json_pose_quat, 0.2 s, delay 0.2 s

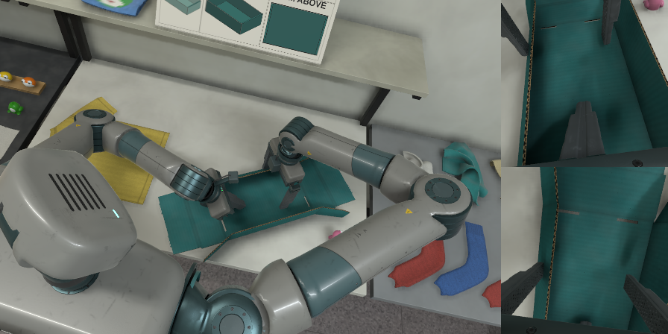R 526 -263 812, 2 1 -100, -80 -60 -2, 128. L 443 -182 780, 35 -47 -81, -80 -60 0, 0. Base. Camera -39 -209 1745, 54 3 -84, 28 -95 14
{"right": {"position": [0.526, -0.263, 0.812], "rotation": [0.007, -0.895, 0.446, -0.005], "gripper": 0.128}, "left": {"position": [0.443, -0.182, 0.780], "rotation": [0.140, 0.850, -0.426, 0.277], "gripper": 0.000}, "base": [0.000, 0.000, 0.000]}

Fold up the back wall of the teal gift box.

{"right": {"position": [0.558, -0.241, 0.840], "rotation": [0.003, -0.895, 0.446, -0.003]}, "left": {"position": [0.445, -0.181, 0.774], "rotation": [0.135, 0.852, -0.425, 0.275]}}
